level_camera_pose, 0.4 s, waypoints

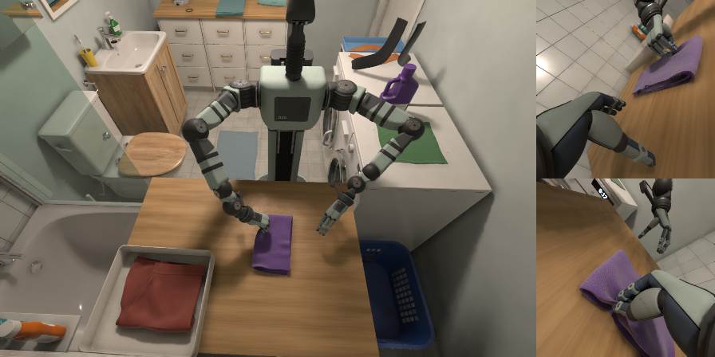R -22 974 453, 7 100 -1, 99 -7 -12, 0, tips 13 30 105, 18 42 105, 4 41 105, -11 38 103. L 230 935 443, -26 92 -29, 62 39 68, 81, tips 13 10 103, 17 -88 104, 4 -90 106, -11 -91 102. Base. Camera 1821, 0 81 58, 100 0 0
R494743363507600499599493488000t500500500i500500500m500500500r500500500 L557734361474592471562539568081t500500500i500500500m500500500r500500500 B500500500

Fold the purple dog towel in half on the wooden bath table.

Rt507544470i496473483m501487492 L557734361474592471562539568080i500499500r500501500
